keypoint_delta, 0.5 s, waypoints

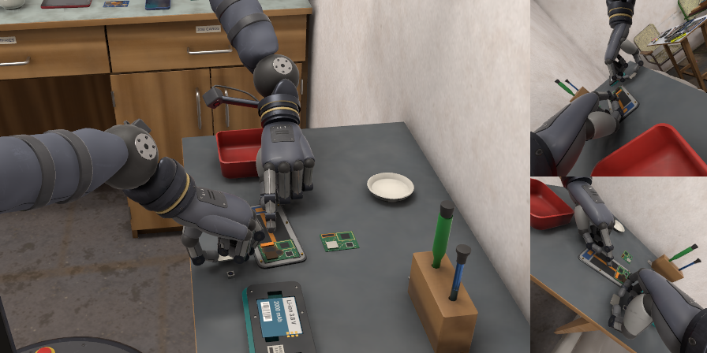R -53 602 700, 4 100 1, 97 -4 24, 8, tips 18 30 107, 18 62 109, 6 45 63, -10 43 56, -22 42 51. L 14 622 829, 3 93 -36, -8 36 93, 0, tips 32 -78 94, 29 -110 121, 5 -41 64, -10 -38 59, -22 -37 55. Base. Camera 1489, 0 56 83, 100 1 0

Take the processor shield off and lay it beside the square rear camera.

R501507501508499501492499497t500506496i502492496m500500500r500499501l501499501 L501506499500502506500503505t501500500i499512504m500500500r500500501l500500500 B501500500
